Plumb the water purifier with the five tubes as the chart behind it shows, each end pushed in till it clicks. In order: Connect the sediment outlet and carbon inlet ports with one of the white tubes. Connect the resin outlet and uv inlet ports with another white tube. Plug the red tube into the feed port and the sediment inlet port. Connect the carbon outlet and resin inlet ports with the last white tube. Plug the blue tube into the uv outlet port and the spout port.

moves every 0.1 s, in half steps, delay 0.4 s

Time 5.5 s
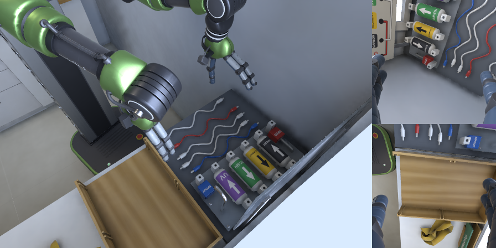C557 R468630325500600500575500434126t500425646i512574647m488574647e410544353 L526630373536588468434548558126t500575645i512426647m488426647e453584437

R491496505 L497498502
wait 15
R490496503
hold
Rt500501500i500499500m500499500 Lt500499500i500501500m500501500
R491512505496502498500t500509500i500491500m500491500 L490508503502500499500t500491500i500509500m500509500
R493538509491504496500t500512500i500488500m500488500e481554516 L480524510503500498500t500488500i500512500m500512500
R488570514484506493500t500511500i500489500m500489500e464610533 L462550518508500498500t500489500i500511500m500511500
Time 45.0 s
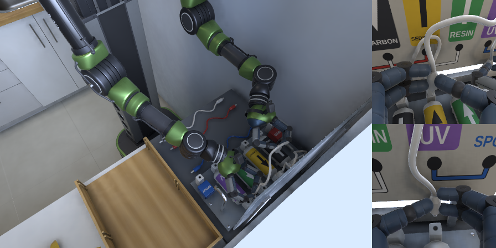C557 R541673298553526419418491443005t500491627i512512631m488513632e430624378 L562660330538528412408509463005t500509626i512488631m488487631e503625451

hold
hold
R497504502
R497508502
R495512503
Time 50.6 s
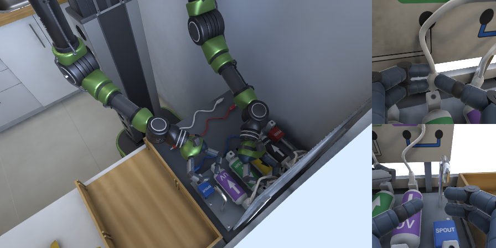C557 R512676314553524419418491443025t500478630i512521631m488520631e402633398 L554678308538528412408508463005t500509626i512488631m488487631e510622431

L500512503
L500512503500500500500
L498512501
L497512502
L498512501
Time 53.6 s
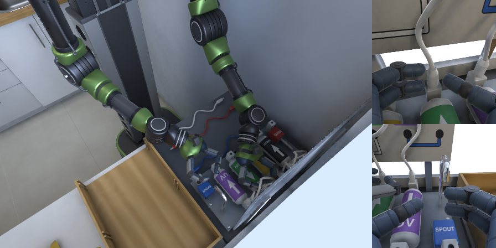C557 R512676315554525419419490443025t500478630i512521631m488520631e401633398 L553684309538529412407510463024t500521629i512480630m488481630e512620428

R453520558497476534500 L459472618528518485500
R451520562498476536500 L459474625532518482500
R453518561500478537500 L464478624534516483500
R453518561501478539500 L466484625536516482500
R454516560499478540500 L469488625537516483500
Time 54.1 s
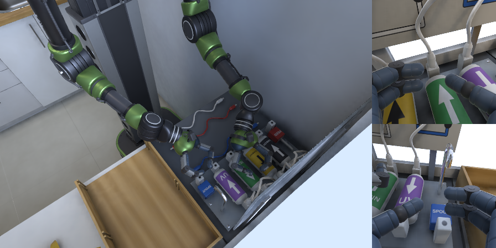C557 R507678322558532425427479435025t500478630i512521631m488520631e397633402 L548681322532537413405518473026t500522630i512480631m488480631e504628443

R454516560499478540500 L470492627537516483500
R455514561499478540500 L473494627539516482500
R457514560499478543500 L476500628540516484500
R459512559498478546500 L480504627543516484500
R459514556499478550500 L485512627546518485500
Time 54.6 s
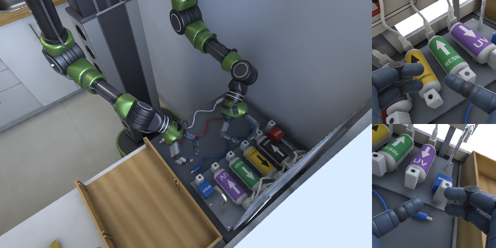C557 R497683335559548435448461424025t500478630i512521631m488520631e388630408 L540677350528555421407535492025t500522630i512480631m488480631e492633463

R461514555500476554500 L491518625549520482500
R464512553498476558500 L495526620552522483500
R468512548497474561500 L500534610554524483500
R473514541497474564500 L507542599556524482500
R482516533496474567500 L510548579556526479500
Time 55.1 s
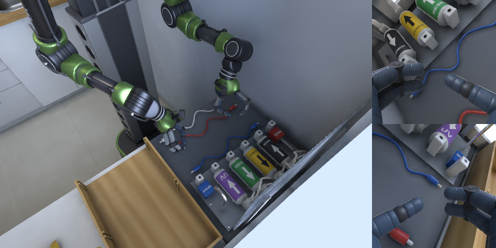C557 R488687348550566444477448418025t500478630i512521631m488520631e382629409 L536679377527573437412546515025t500522630i512480631m488480631e483633476

R490520524496474567500 L511552561555528478500
R498524514495476565500 L510550537555528473500
R503528508494476563500 L508548521554528469500
R505526504496480552500 L505536507545522470500
R506520501496486540500 L500524497533518474500
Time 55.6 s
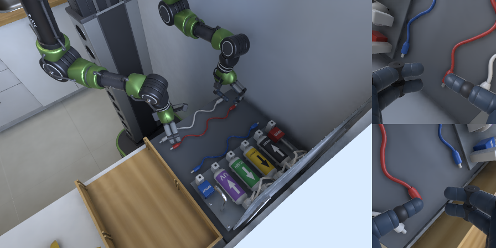C557 R481691358523583449523445420025t500478630i512521631m488520631e390632399 L538688401531589467427545551025t500522630i512480631m488480631e481633478

R503512500499492523500 L498512497520510483500
hold
R498502501501500504500
R498500501
hold
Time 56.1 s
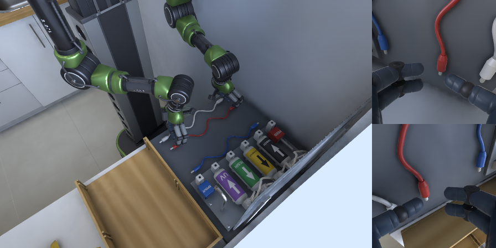C557 R481696358500585448550455426025t500478630i512521631m488520631e405634394 L540695404545589488444539573025t500522630i512480631m488480631e485634475

hold
hold
hold
R498500501
hold
hold
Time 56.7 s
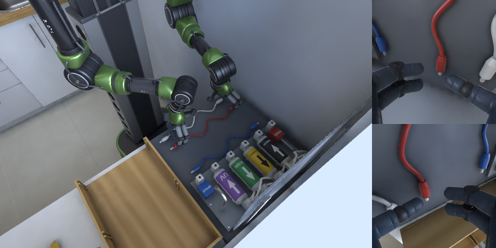C557 R481696358498585448552457426025t500478630i512521631m488520631e408634394 L539696404547588490446538575025t500522630i512480631m488480631e486634474

R498500501 L498500501
Re500490500 Le500492497
R498502501e500482500 L498502501e502482496
Re502470499 Le502470496
Re504462499 Le504462495
Re504456499 Le503456493
Re506454498 Le504454492
Re506454498 L498498501e504454492
R498498501e506456498 Le504456492
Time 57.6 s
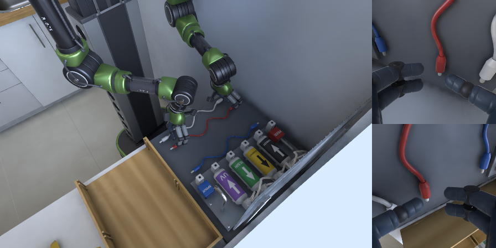C557 R481697358498585448552457426025t500478630i512521631m488520631e408630393 L539696404547588490446538575025t500522630i512480631m488480631e486629473

Re506462498 L498498501e504462492
R498496501e506470498 Le503470493
Re504480499 L498498501
hold
hold
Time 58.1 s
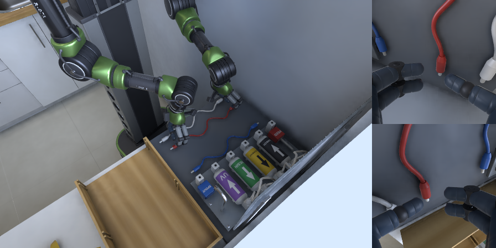C557 R481697358497585448552457426025t500478630i512521631m488520631e410622393 L540696404547588490446538575025t500522630i512480631m488480631e486622472

hold
R500510497526498519500 L500510497520494518500
R502522496549498534500 L504524495538490532500
R504532495553498536500 L507532493542488534500
R504534495540500525500 L505536494530492525500
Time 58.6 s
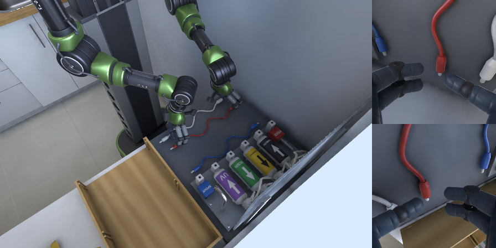C557 R481696358498585448552457426025t500478630i512521631m488520631e410617393 L539696404547588490446538575025t500522630i512480631m488480631e487617471

R500530500 L502530499517496513500
R497520502 L497522502
R495510506 L493512505
R495504503500500500500 L495504503
R498502501
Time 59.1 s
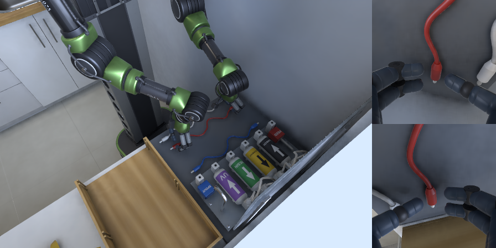C557 R481702358481594473558489419025t500478630i512521631m488520631e427615386 L540702403530595512437511577025t500522630i512480631m488480631e496616453

Lt500501500
hold
hold
Rt500504501i500495500m500495500 Lt500495501i500505500m500505500
L500500500500500500500
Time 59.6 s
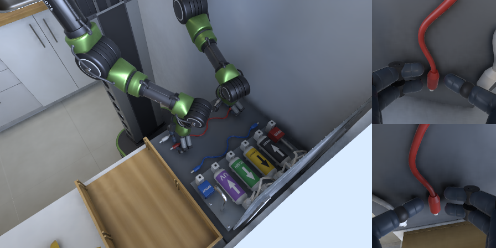C557 R481704359480595475558491419024t500479629i512521631m488520631e428615386 L540704404529595513437509577025t500521629i512480631m488480631e497615452

Rt500504501i500495500m500495500 Li500505500m500506500
Rt500505501i500495500m500495500 Lt500495500i500505500m500506500
Rt500505500i500495500m500495500 Lt500495500i500505500m500506500
Rt500505500i500495500m500495500 L498500501t500495500i500505500m500506500
Rt500501500i500495500m500499500 Lt500500499i500505500m500501500
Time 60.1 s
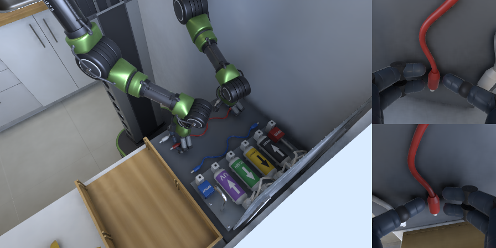C557 R481704358480595475558491419019t500482629i512518631m488517631e428615386 L540704403529595513437509577019t500518630i512483631m488483631e497615452

Ri500499500m500499499 Lt500499499i500501499m500502498
Rt500508495i500495497m500493496 Lt500491495i500506497m500508496
Rt500515490i500490494m500488493 Lt500484490i500511494m500513493
Rt500519485i500486491m500484490 Lt500480485i500515491m500517490
Rt500517487
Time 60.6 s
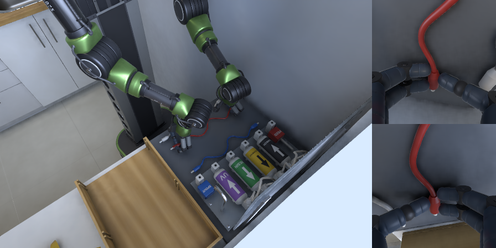C557 R481704358480595475558491419009t500487630i512512631m488513632e428615386 L540704403529595513437509577009t500514630i512488631m488488632e497615452

Rt500513492i500488493m500486492 Lt500484489
Rt500510494i500490494m500488493 Lt500485491i500514492m500516490
Lt500489494i500511494m500513492
Rt500510494
hold
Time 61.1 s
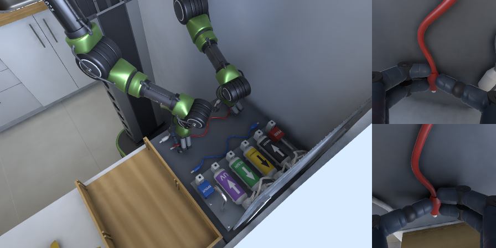C557 R481705358480595475558491419005t500490626i512512630m488513631e428615386 L540704403529595513437509577005t500510627i512489631m488488632e497615452

hold
R497484500503502490500 L500484503489490498500
R496466501505506479500 L500468503476482497500
R497444500506510467500 L500446503462470495500
R504426502507512458500 L501432502453464492500
R516418501509512451500t500512493i500488493m500487492 L505422494447460488500t500488493i500512493
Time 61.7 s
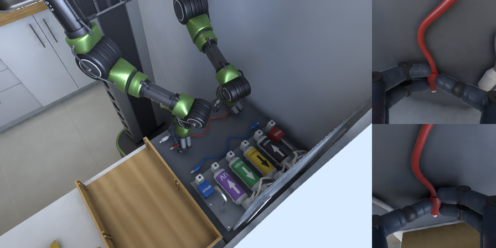C557 R481705358480595475558491419005t500490626i512512630m488513631e428615386 L540704403529595513437509577005t500510627i512489631m488488632e497615452

R527416500510512449500t500513491i500486492m500485491 L511420487446458487500t500487492m500514491
R543418499510512449500t500515490i500485491m500484490 L518422480446458487500t500485491i500514492m500516490
R555422498510512449500 L521424478445460485500t500487492i500513493m500514491
R565428498508514450500 L525428473444460484500t500488492
R570436499508514450500t500513492i500487493m500485491 L528432470444460484500t500489493i500511493m500513492
